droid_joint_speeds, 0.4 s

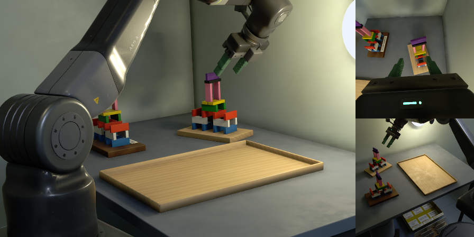R joints -14 58 35 44 79 -80, 741 284 996, -2 70 -71, 100 -1 -3, 60. Torso joints 415. Camera -334 -836 1194, 61 76 -20, 77 -63 -5

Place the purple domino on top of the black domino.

[0.13, -0.21, 0.60, 0.06, -0.51, -0.13, 0.45, 0.000]
